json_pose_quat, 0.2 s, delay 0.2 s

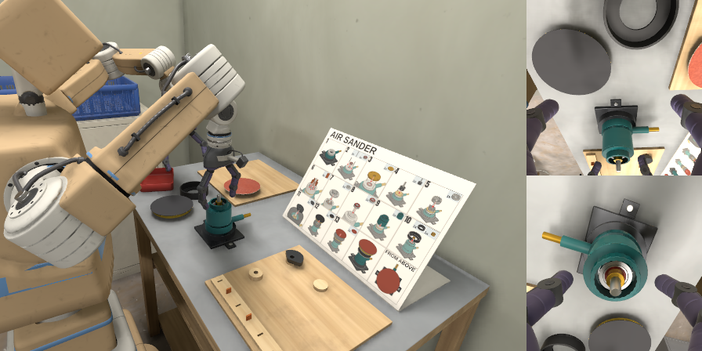R 392 -37 111, 0 0 -100, -96 -26 0, 76, tips 0 -47 146, 0 46 146. L 390 170 135, 0 -34 -94, 100 0 1, 106, tips 0 61 146, 0 -61 147. Base. Camera 39 -721 524, 53 74 -41, 83 -56 5
{"right": {"position": [0.392, -0.037, 0.111], "rotation": [0.001, 0.795, -0.607, 0.000], "gripper": 0.076, "thumb": [0.000, -0.047, 0.146], "index": [0.000, 0.046, 0.146]}, "left": {"position": [0.390, 0.170, 0.135], "rotation": [0.123, 0.699, 0.695, -0.120], "gripper": 0.106, "thumb": [0.000, 0.061, 0.146], "index": [0.000, -0.061, 0.147]}, "base": [0.000, 0.000, 0.000]}

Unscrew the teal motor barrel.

{"right": {"position": [0.392, -0.037, 0.095], "rotation": [0.002, 0.435, -0.900, 0.000], "gripper": 0.077, "thumb": [0.000, -0.046, 0.146]}, "left": {"position": [0.381, 0.156, 0.137], "rotation": [0.122, 0.699, 0.694, -0.123], "thumb": [0.000, 0.062, 0.146]}}
